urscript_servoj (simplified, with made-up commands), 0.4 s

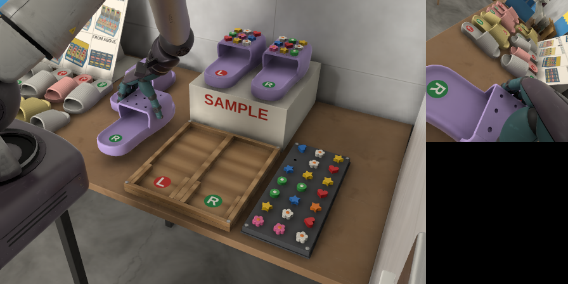R joints 23 56 26 96 26 38 -117, 511 83 71, 0 0 -100, 2 100 0, 96, tips 15 -11 123, 21 107 123, 4 106 125, -12 105 122, -28 101 104. Torso joints 747. Base. Camera -233 -516 656, 71 37 -59, 46 -89 0
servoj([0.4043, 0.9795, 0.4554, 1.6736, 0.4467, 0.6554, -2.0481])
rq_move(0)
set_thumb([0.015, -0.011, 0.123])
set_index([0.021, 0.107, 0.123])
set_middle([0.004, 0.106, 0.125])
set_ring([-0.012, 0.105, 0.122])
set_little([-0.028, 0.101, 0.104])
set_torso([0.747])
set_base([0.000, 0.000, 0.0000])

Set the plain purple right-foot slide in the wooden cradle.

servoj([0.5694, 0.9085, 0.4358, 1.7627, 0.4256, 0.7406, -2.1652])
rq_move(22)
set_thumb([0.014, 0.008, 0.126])
set_index([0.021, 0.097, 0.126])
set_middle([0.004, 0.101, 0.125])
set_ring([-0.012, 0.102, 0.123])
set_little([-0.028, 0.099, 0.105])
set_torso([0.748])
set_base([0.000, 0.000, 0.0003])
